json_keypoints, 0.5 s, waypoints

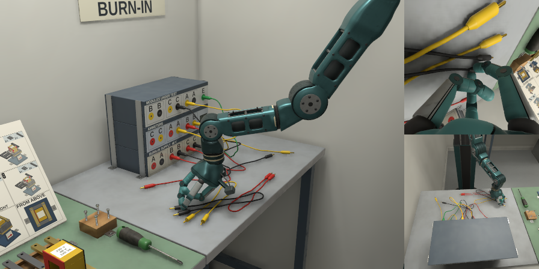R 489 272 861, 37 46 -81, 51 63 59, 19, tips 0 29 106, 11 6 150, -10 6 150. Base. Camera -145 1079 1441, 55 -77 -34, -82 -58 -1
{"arm": {"points": [444.8, 217.7, 957.8, 479.0, 260.2, 849.1, 499.1, 284.7, 872.1], "thumb": [0.0, 29.5, 106.2], "index": [10.8, 6.2, 149.8], "middle": [-10.2, 5.9, 150.0]}, "base": [0.0, 0.0, 0.000]}

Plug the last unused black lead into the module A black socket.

{"arm": {"points": [444.8, 217.7, 968.5, 478.9, 260.1, 859.7, 499.2, 284.8, 882.8], "index": [-10.2, -5.8, 134.2], "middle": [10.8, -6.1, 134.4]}}
